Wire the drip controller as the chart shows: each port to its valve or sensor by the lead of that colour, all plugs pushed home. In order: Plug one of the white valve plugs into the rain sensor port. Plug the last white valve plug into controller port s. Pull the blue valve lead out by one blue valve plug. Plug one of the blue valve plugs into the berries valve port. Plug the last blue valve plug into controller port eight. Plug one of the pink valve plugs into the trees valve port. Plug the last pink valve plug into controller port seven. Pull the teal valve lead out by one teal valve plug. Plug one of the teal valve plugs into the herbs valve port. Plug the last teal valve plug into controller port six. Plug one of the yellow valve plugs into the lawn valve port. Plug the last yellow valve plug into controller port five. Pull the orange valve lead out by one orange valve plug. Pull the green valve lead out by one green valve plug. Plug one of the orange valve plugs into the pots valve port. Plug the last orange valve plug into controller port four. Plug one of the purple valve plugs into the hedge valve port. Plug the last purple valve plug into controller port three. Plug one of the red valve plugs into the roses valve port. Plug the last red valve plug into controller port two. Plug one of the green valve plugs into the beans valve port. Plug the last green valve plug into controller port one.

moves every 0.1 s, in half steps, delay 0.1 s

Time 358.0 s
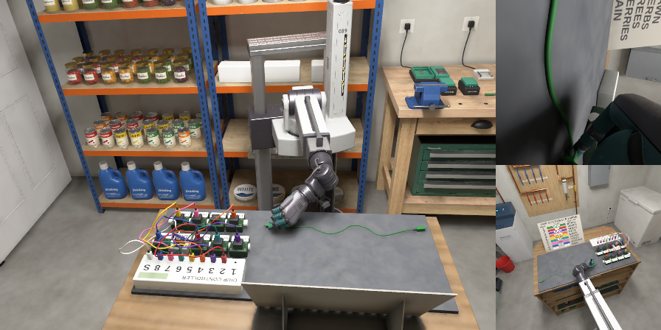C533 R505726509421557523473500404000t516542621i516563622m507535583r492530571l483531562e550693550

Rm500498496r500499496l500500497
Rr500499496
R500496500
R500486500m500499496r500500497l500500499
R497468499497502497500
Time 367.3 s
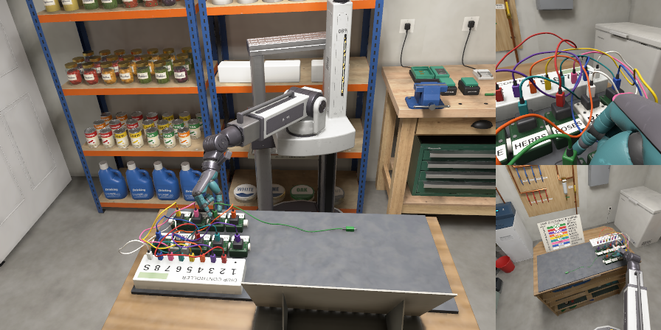C533 R458713513535581453420500440005t516530622i515568623m507534579r492529572l482531563e477677575

Rm500501503r500501503l500501502
Rm500501502l500501502
Rl500501502
R500492500
R496476506
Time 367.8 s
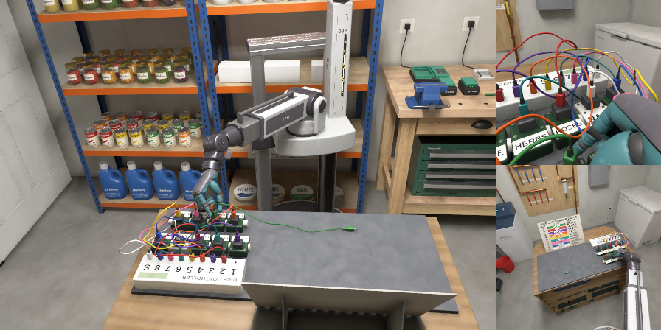C533 R458713513535581453420500440007t515529622i515567623m506536586r492531578l482532569e477677575

R500450511
R510424516l500500501
R534420511500496500500
R566438502500492500500
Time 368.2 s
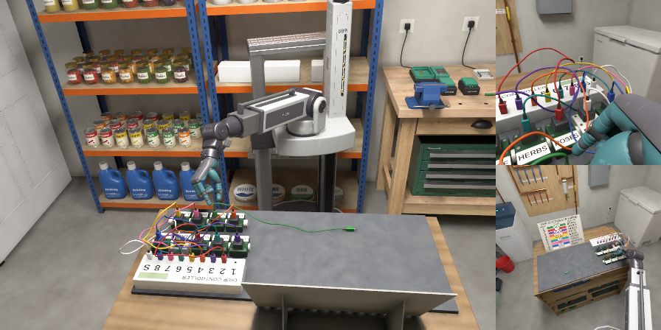C533 R458703515535581453420500440007t515529622i515567623m506536586r492531578l482532570e477669577

R592458490500486500500
R603474484500482500500
R605484479500478500500
R604492477499476498500
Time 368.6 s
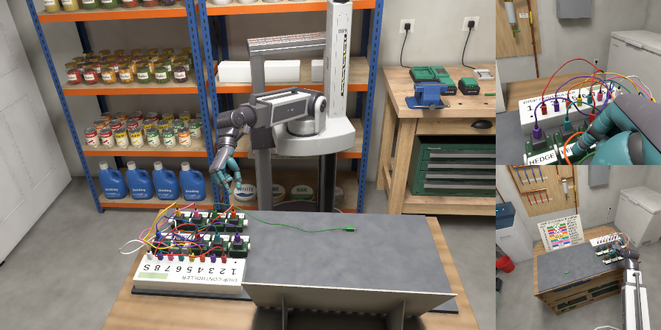C533 R478692515539581457427499432007t515529622i515567623m506536586r492531578l482532570e489660577

R604496477499476498500
R604500477502478499500
R606502477502478499500
R606504477500478500500
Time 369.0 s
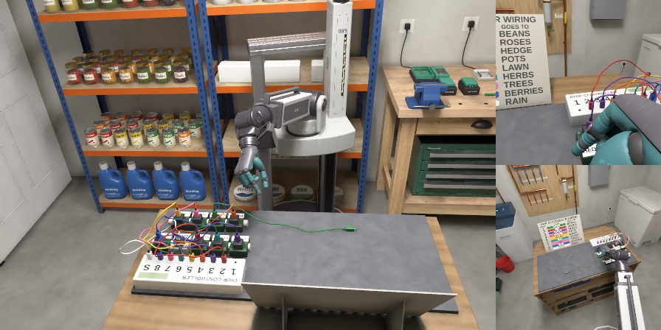C533 R501691511545582464439499421007t515529622i515567623m506536586r492531578l482532570e502659574

R604506477499476498500
R604510477499476498500
R604518475502478499500
R602524476502478499500
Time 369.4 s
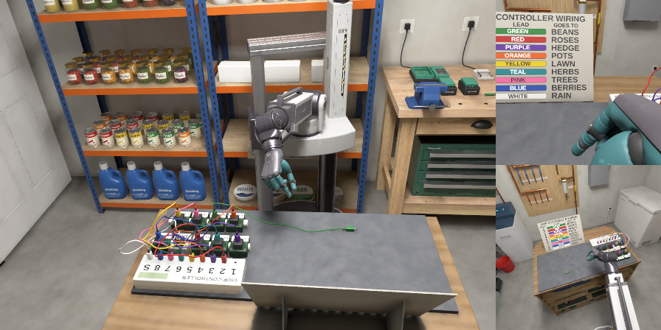C533 R523693507551582472452499412007t515529622i515567623m506536586r492531578l482532570e515660570

R598532477500478500500
R595542481500478500500
R589558481500478500500
R579570482499478498500
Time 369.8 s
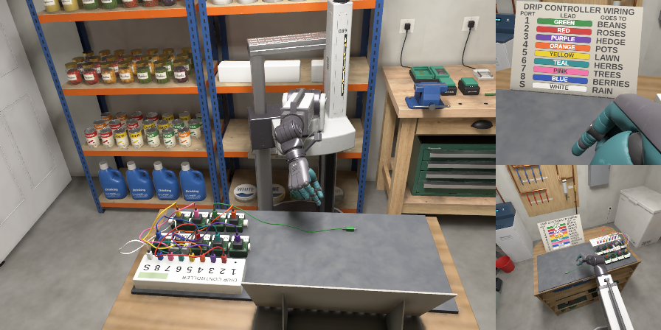C533 R544700503554582481467500406007t515529622i515567623m506536586r492531578l482532570e527665565

R565578485499478498500
R551580488502478499500
R535570492502480499500
R523550494500484500500
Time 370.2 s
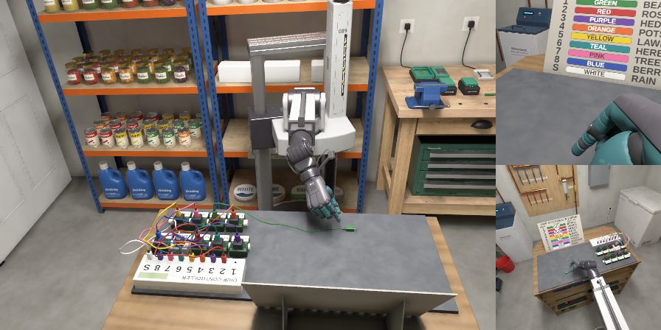C533 R557716501556582490482500402007t515529622i515567623m506536586r492531578l482532570e534678559

R513530495500488500500
hold
hold
hold
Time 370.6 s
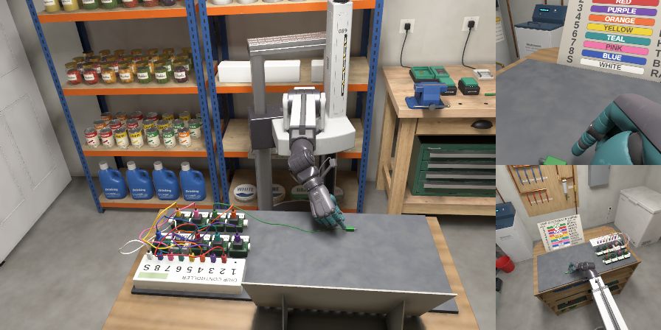C533 R560722501557582494489500401007t515529622i515567623m506536586r492531578l482532570e535683557

hold
hold
R497500499
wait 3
R505504496
R511506496
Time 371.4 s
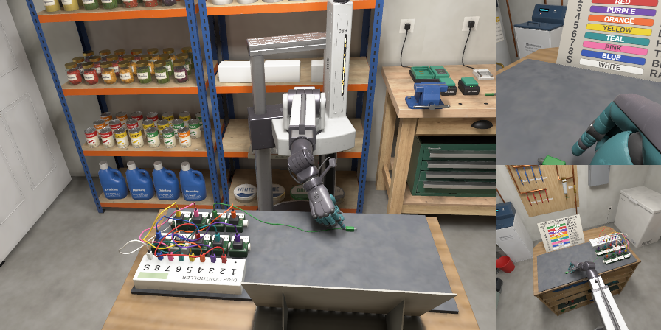C533 R560721501557582494489500401007t515529622i515567623m506536586r492531578l482532570e534683557

R515510495500502500500
R515512495
R515516495
R513518495
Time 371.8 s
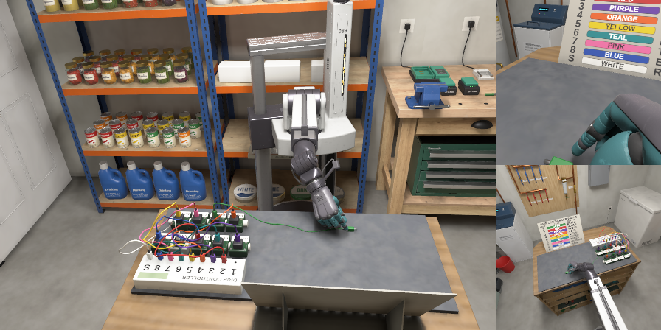C533 R562723500557582494488500401007t515529622i515567623m506536586r492531578l482532570e537685556

R508516497500502500500
R504510499
hold
R499502498
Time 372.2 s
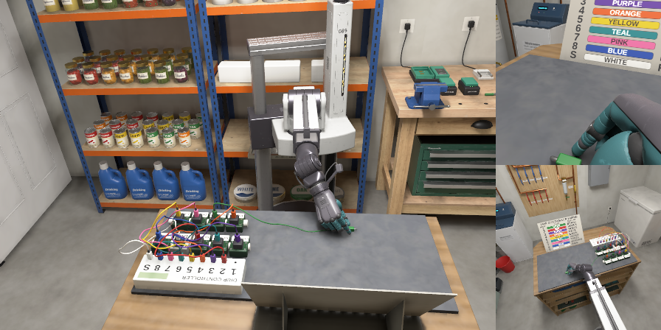C533 R564726500557582493487500401007t515529622i515567623m506536586r492531578l482532570e539687556

hold
Rt500499501
Rt500500501i500498500
Rt500504500i501495499
Rt500505500i501495499
Rt500505500
Rt499505500i499502501
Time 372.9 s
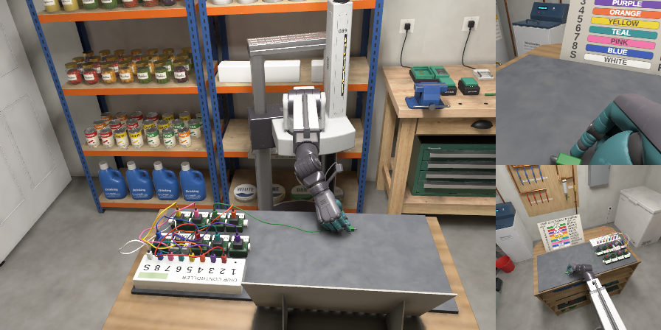C533 R564726500557582493487500401003t516531622i516562622m506536586r492531578l482532570e539687556

Rt499506500
hold
Rt499507499i500498500
Rt499508499i501496499
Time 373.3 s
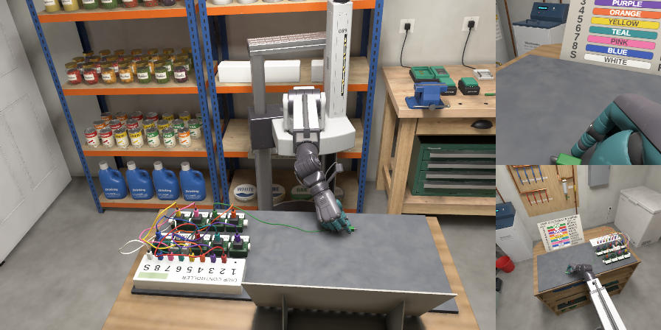C533 R564726500557582493487501401002t516533623i515564623m506536586r492531578l482532570e539687556

Rt499507499i501495499
Rt499503499i500501500
Rt501515493i502488497m500499498r500500498l501500499
Rt502528485i504474491m500498496r500499496l501499497
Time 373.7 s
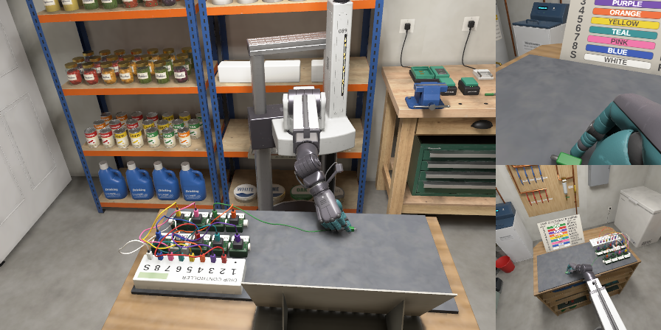C533 R565726500557582493487501401000t516537623i516563622m506536586r492531578l482532570e539687556

Rt503530483i505469487m500498496l502499496
Rt501521490i503476492m500498496r500499496l502499496
Rt501513494i501483495m501498496r500499496l502500496
Rm501498496r500499496l501499496
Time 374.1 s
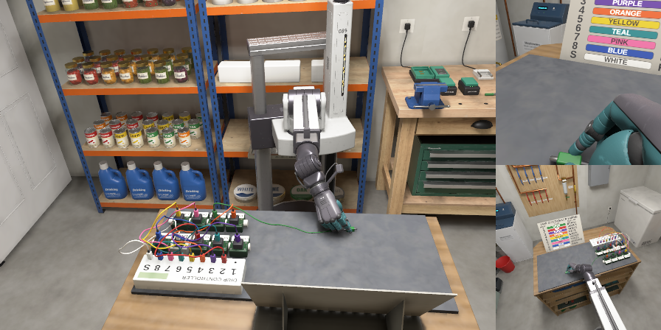C533 R565726500557582493487500401000t516540621i520562623m506535583r492530574l483531566e539687556

Rt502514494m501499496r500499496l501499496
Rm500499496r500499496l501499496
Rm500499496r500499496
Rm500499496r500499496
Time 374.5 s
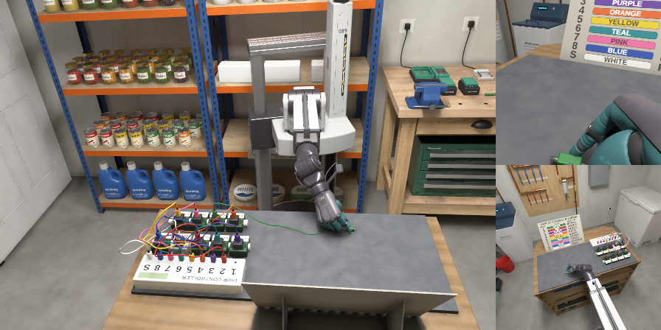C533 R565726500557582493487500401000t516539621i517562622m507534580r492529570l484530561e539687556

Rm500499496r500499496l500501499
R497494499t503515494m500499496r500500496l500501499
R492478501m500499496l500501499
R486454503501500502500
R479422506502500506500i502484495m500500497r499500497l500501499
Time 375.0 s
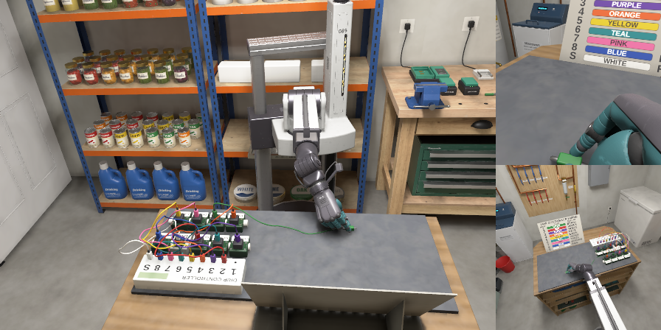C533 R564724500557582493487500401000t516539622i517561622m507532574r492528566l483530558e538686556

R472400506502500512500t503516493i502483495m500500497
R470392506504500516500t503520491i503479493r500501498
R471392508504502518500t503524488i503475491
R470392506505502519500t504527486i504472489
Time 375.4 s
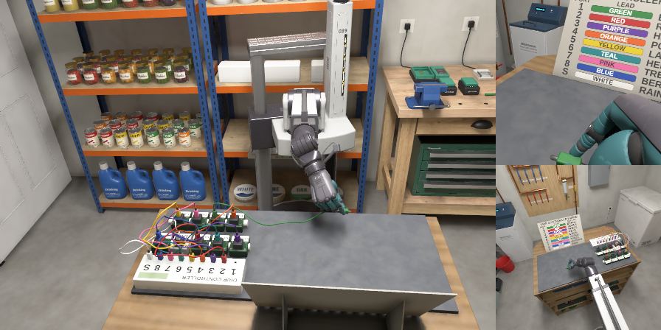C533 R558706501550586494487501401000t517539622i517561622m507532570r492528564l483531556e537668557

R467394508505502519500t504530483i503468486
R461394510505500519500t506533480i503465483
R453398512505500519500i506466484
R445404513505500519500
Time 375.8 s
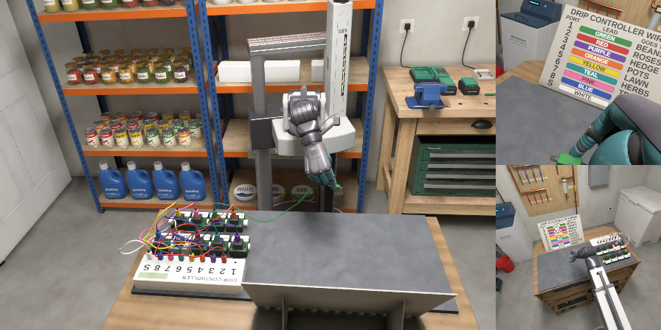C533 R551683503537593496485501401000t516539622i516560622m507532570r492529564l483531556e536647557

R439410513505502519500
R431416516505502519500
R424422519506500521500
R418430521506500521500
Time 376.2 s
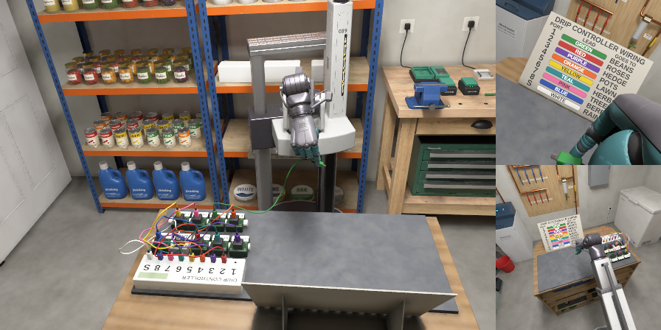C533 R538664507524597498484502401000t517539621i516560622m507532570r492529564l483531556e531628557

R413438523506502521500
R409446524505502519500
R405452526505502519500
R401460525506502521500t504532481
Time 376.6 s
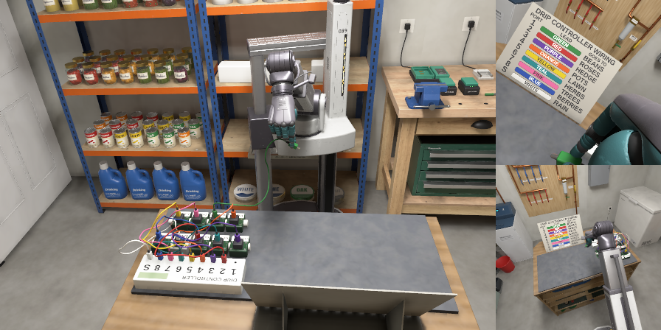C533 R519650512510600501482502402000t518539621i516560622m507532570r492529564l483531556e521614560

R399466526506500521500
R399472526506500521500
R396474525506502521500
R396478523506502521500
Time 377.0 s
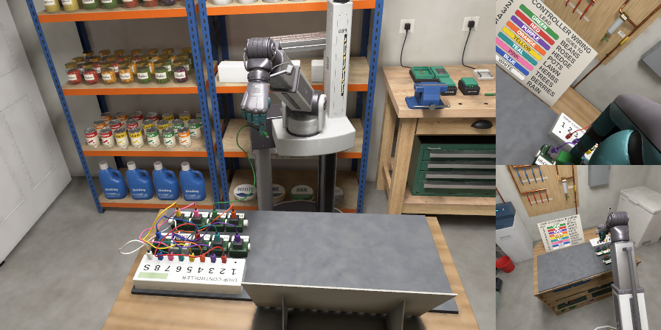C533 R498642518495600504481503402000t518539621i516560622m507532570r492529564l483531556e509606563

R395480521506502521500
R395484521506502521500
R394488519506502521500
R393492515506502521500
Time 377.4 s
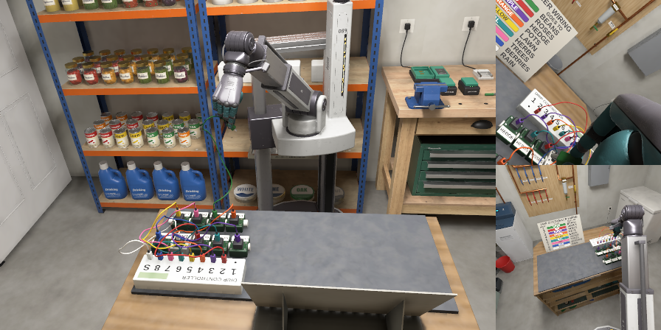C533 R475638523481598507480503402000t518539621i516560622m507532570r492529564l483531556e496602565

R393498511504502522500
R393506509504502522500
R393516504504502522500t503532482
R394526496506502521500
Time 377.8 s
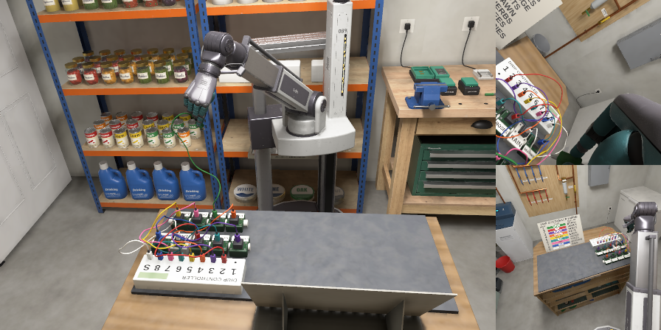C533 R452637526467594511478503403000t518539621i516560622m507532570r492529564l483531556e483602566

R401538480506502521500
R413550459504500522500
R430560440504500522500
R450566425504502522500
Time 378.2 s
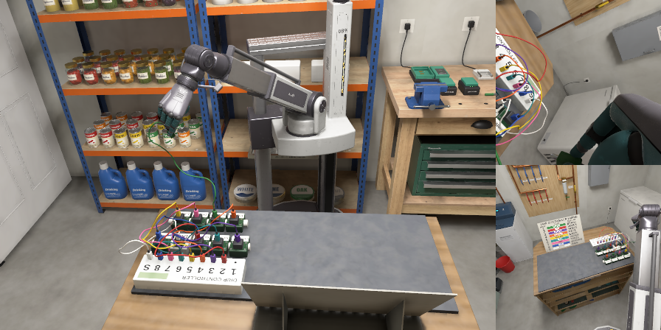C533 R431644523454588514477503403000t517539622i516560622m507532570r492529564l483531556e471610561

R467568414504502522500
R484570408503500520500
R495570404503500520500
R505570402504500522500
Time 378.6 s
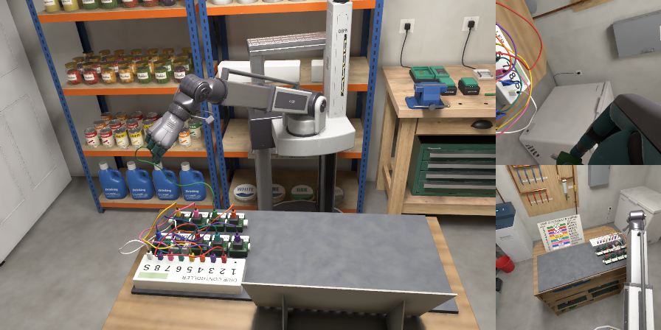C533 R422656509443581517475503403000t517539622i516560622m507532570r492529564l483531556e468624545

R514570404504500522500
R523570405503500520500
R534568405503500520500
R548566408503500520500t502531482i507465483
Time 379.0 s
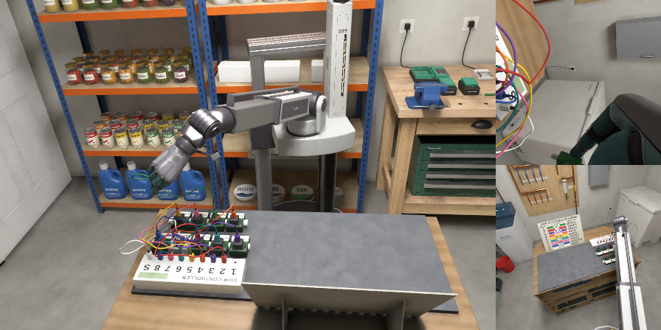C533 R423671488431570521474502404000t517539622i516560622m507532570r492529564l483531556e474640526

R564562418503500520500
R576556428502500516500t502530483i506467484r499500499
R587548441500500513500t502524488i505473489
R598538452t502527486i506470487
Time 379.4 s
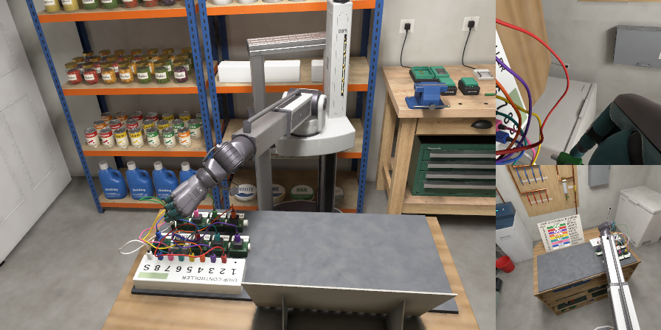C533 R433682473423560522473501404000t517539622i516560622m507532570r492529564l483531556e488655510

R604532465t503530483i506467484
R608528474t503532482i507465483
R605530479
R604538482
